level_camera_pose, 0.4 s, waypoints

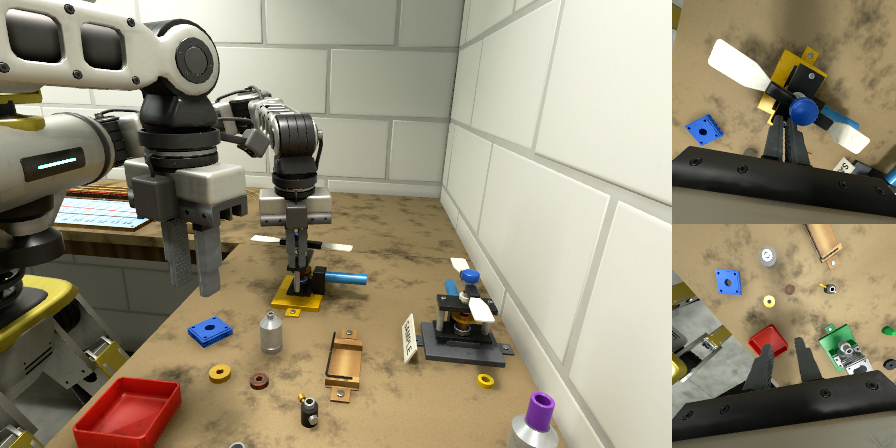R -141 188 356, 0 100 0, 89 0 -46, 29. L -59 272 592, 1 100 9, 99 -2 14, 5. Base. Camera 1210, 1 33 94, 100 -3 0
R465547339500600500589500454029 L485568398501600509599498514005 B500500500

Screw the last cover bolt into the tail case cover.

L485568398501600509569506428000
